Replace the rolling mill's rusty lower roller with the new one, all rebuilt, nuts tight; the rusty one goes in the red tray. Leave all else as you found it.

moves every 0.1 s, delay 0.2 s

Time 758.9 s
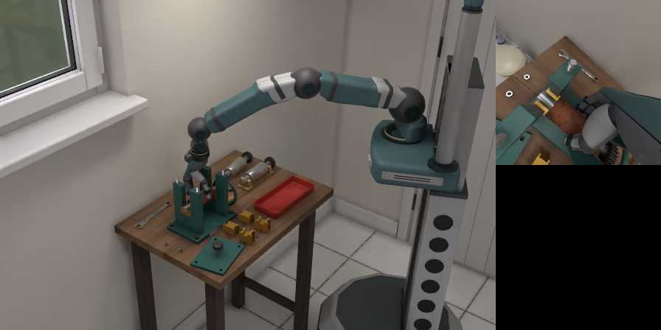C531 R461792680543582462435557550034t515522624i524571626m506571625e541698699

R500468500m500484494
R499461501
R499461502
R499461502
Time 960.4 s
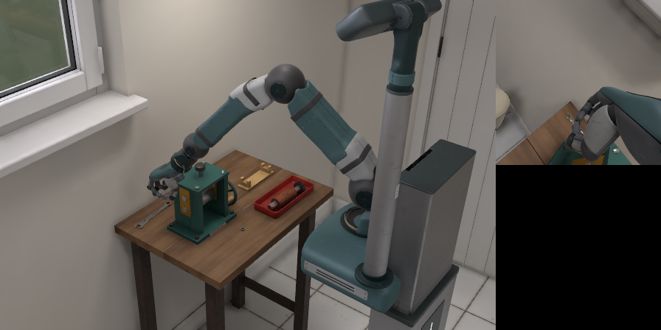C531 R434771652500600500410500543002t518534606i518558608m507545563e521660613

R516498543500508499500
R515507541500508500500
R511515528500506500500
R506517515
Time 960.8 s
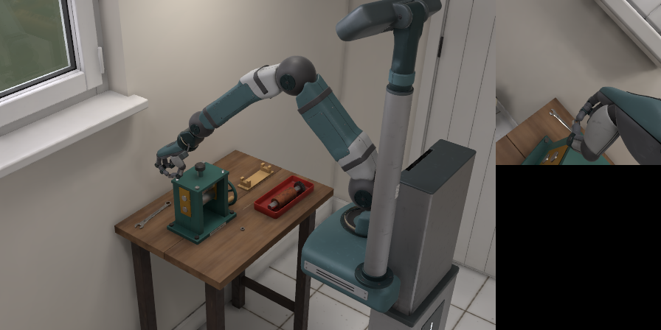C531 R439762666500600500414500552002t518534606i518558608m507545563e527658617

R503512507
hold
hold
hold
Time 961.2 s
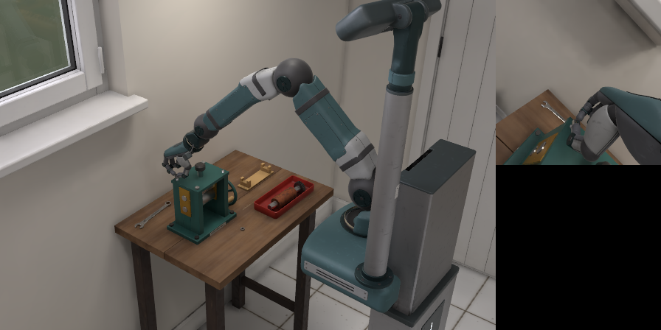C531 R442768674500600500417500556002t518534606i518558608m507545563e525661621

hold
R501503500
R501506500
R501506501499501500500t499503499i501495497
R500503501498503501500
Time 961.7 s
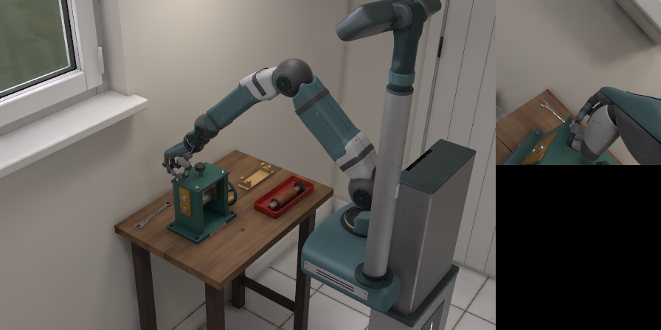C531 R442768674500600500417500556002t518534606i518558608m507545563e525661621

R500501500497505502500
R501501500496506503500
R501501500496507503500
R501501500496508503500
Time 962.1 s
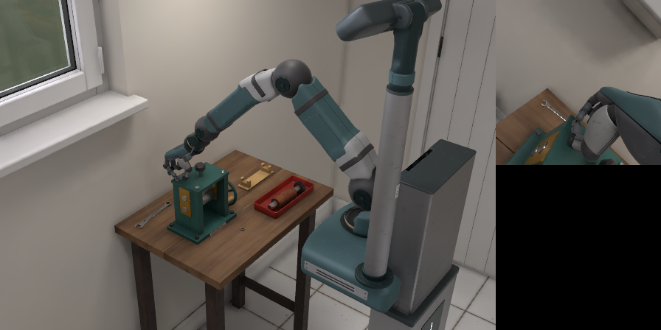C531 R442770674499600498420500560002t517534606i518558608m507545563e525662622

R501501500496508503500
R501501500495508503500
R501501500495508503500
R501501500496508503500
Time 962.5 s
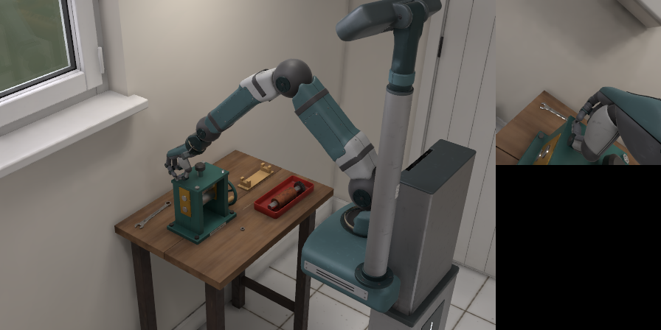C531 R442770674493599492427501568002t517534606i518558608m507545563e525662622

R501502500496507503500
R501502500497506502500
R501501500498503501500
hold
